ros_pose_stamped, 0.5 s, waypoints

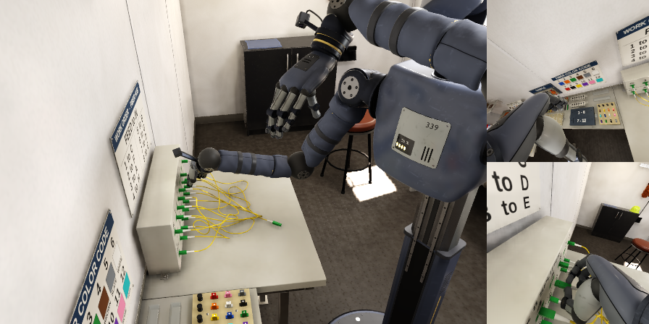R 476 -618 1032, 35 -26 -90, -52 -85 4, 0, tips 16 36 106, 19 56 109, 6 45 63, -10 43 56, -22 42 51. L 433 -85 1471, 0 0 -100, -100 0 0, 96, tips 15 12 123, 21 -106 124, 4 -106 125, -13 -107 122, -28 -104 102. Base. Camera 863 419 1787, -44 -73 -53, -84 54 -5
right_pose: {position: {x: 0.4758, y: -0.6182, z: 1.0316}, orientation: {x: 0.940, y: -0.257, z: 0.210, w: 0.081}}
right_gripper: {position: 0.0000}
right_thumb: {thumb_x: 0.0162, thumb_y: 0.0357, thumb_z: 0.1061}
right_index: {index_x: 0.0186, index_y: 0.0555, index_z: 0.1089}
right_middle: {middle_x: 0.0061, middle_y: 0.0454, middle_z: 0.0626}
right_ring: {ring_x: -0.0104, ring_y: 0.0425, ring_z: 0.0561}
right_little: {little_x: -0.0219, little_y: 0.0417, little_z: 0.0513}
left_pose: {position: {x: 0.4330, y: -0.0854, z: 1.4708}, orientation: {x: 0.707, y: -0.707, z: 0.000, w: 0.000}}
left_gripper: {position: 0.0960}
left_thumb: {thumb_x: 0.0151, thumb_y: 0.0120, thumb_z: 0.1231}
left_index: {index_x: 0.0211, index_y: -0.1057, index_z: 0.1242}
left_middle: {middle_x: 0.0040, middle_y: -0.1062, middle_z: 0.1253}
left_ring: {ring_x: -0.0125, ring_y: -0.1069, ring_z: 0.1216}
left_little: {little_x: -0.0281, little_y: -0.1044, little_z: 0.1022}
base: {forward: 0.0000, left: 0.0000, turn_left: 0.000}

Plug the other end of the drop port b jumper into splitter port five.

right_pose: {position: {x: 0.4829, y: -0.6223, z: 1.0318}, orientation: {x: 0.940, y: -0.257, z: 0.210, w: 0.081}}
right_gripper: {position: 0.0006}
right_thumb: {thumb_x: 0.0195, thumb_y: 0.0543, thumb_z: 0.0940}
right_index: {index_x: 0.0222, index_y: 0.0364, index_z: 0.0947}
right_ring: {ring_x: -0.0106, ring_y: 0.0428, ring_z: 0.0558}
right_little: {little_x: -0.0212, little_y: 0.0410, little_z: 0.0520}
left_pose: {position: {x: 0.4329, y: -0.0856, z: 1.4709}, orientation: {x: 0.707, y: -0.707, z: 0.000, w: 0.000}}
base: {forward: 0.0003, left: 0.0000, turn_left: 0.000}
